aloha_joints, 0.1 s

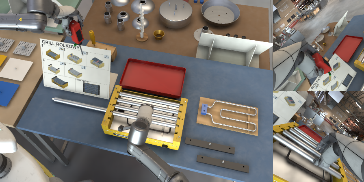R joints 55 60 -81 126 9 -55 82, 605 -122 148, 25 11 -96, 88 38 27, 31, tips 15 27 134, 25 75 136, 7 74 135, -11 75 132. L joints 111 83 -91 117 84 -68 61, 643 296 467, 0 0 -100, -100 0 0, 36, tips 14 -24 134, 26 -75 135, 6 -76 135, -11 -47 60. Torso joints 756. Base. Camera 146 -482 1280, 41 36 -84, 61 -79 -4
[1.931, 1.441, -1.583, 2.041, 1.467, -1.183, 1.070, 0.34, 0.014, -0.024, 0.134, 0.026, -0.075, 0.135, 0.006, -0.076, 0.135, -0.011, -0.047, 0.060, 0.968, 1.048, -1.421, 2.197, 0.150, -0.959, 1.433, 0.30, 0.015, 0.027, 0.134, 0.025, 0.075, 0.136, 0.007, 0.074, 0.135, -0.011, 0.075, 0.132, 0.756, 0.000, 0.000, 0.000]

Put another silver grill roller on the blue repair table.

[1.933, 1.441, -1.582, 2.041, 1.468, -1.185, 1.069, 0.20, 0.016, -0.062, 0.121, 0.023, -0.057, 0.129, 0.006, -0.057, 0.128, -0.011, -0.046, 0.060, 0.912, 1.022, -1.416, 2.159, 0.081, -0.945, 1.448, 0.30, 0.014, 0.027, 0.134, 0.025, 0.074, 0.136, 0.007, 0.074, 0.135, -0.011, 0.075, 0.131, 0.756, 0.000, 0.000, 0.000]
